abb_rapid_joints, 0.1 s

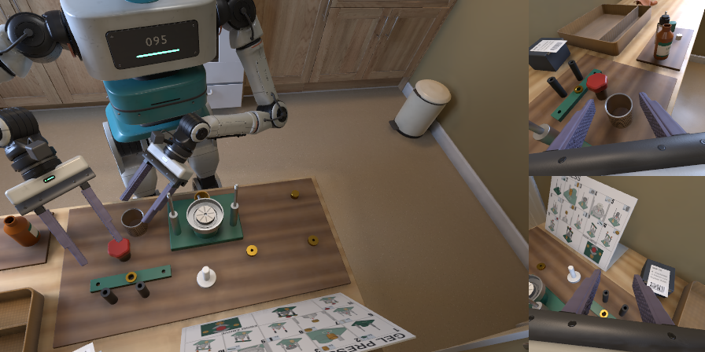R joints 43 68 -35 133 -127 68 40, 516 -236 254, 74 24 -63, 31 -95 0, 59. L joints 31 16 -66 119 -152 60 12, 360 -159 102, 30 -75 -59, -93 -38 0, 81. Torso joints 382. Base. Camera 840 -124 860, -48 35 -81, 44 89 12
T_ROB_R: MoveAbsJ [43.3,67.7,-35.2,132.9,-126.9,67.5,39.5], vmax, fine, tool0;
T_ROB_R: g_MoveTo 58.7;
T_ROB_L: MoveAbsJ [31.5,16.1,-66.3,118.8,-152.0,59.8,11.9], vmax, fine, tool0;
T_ROB_L: g_MoveTo 80.5;
Set_torso [381.8];
Set_base [0.0,0.0,0.0];

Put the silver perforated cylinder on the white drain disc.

T_ROB_R: MoveAbsJ [43.2,67.8,-35.1,132.9,-126.8,67.4,39.5], vmax, fine, tool0;
T_ROB_L: MoveAbsJ [31.5,15.9,-66.4,118.3,-151.9,59.4,11.6], vmax, fine, tool0;
Set_base [-0.1,0.0,0.0];
